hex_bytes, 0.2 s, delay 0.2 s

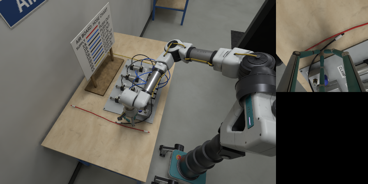R -48 964 419, 0 100 0, -28 0 96, 16, tips 0 -15 199, 12 7 199, -12 7 199. Base. Camera 1841, 0 83 56, 100 1 0

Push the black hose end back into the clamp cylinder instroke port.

803801807800800800E73800800800800800800800800800800800800
